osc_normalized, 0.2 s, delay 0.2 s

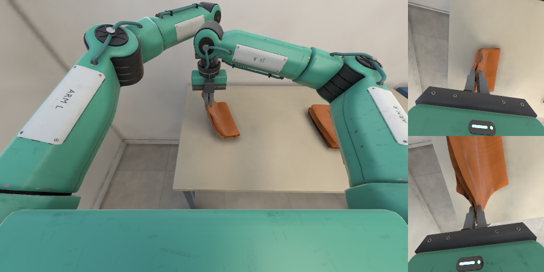R 548 -19 232, -1 -2 -100, 2 -100 2, 5. L 768 -20 236, 0 -2 -100, 1 -100 2, 7. Base. Head 0 53. Camera 131 -1 575, 60 0 -80, 0 -100 0

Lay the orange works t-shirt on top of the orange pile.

[-0.003, -0.013, 0.027, 0.000, 0.000, 0.000, 1.00, -0.008, -0.007, 0.021, 0.014, 0.000, 0.001, 0.88, 0.000, 0.000, 0.000, 0.000, 0.000]
